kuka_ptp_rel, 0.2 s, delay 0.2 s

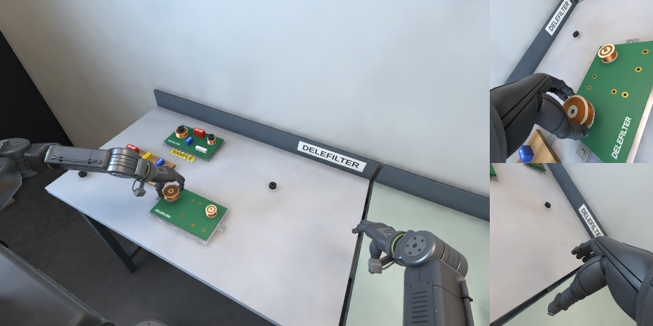R joints 115 79 -118 81 117 -56 -37, 524 -474 152, 0 0 -100, 86 50 0, 81, tips 13 -10 103, 18 89 104, 3 90 105, -11 90 102, -24 88 86. L joints 69 50 -80 121 50 -64 45, 486 103 68, 0 1 -100, -87 50 0, 46, tips 13 -7 105, 20 -66 105, 5 -66 105, -8 -35 47, -18 -35 43. Torso joints 699. Base. Camera 144 -328 731, 62 30 -72, 46 -89 2

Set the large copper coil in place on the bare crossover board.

L: PTP_REL {A1 -1.06, A2 -0.08, A3 -0.38, A4 -0.52, A5 -1.22, A6 0.89, A7 0.06}
L: GRIP(31.5)
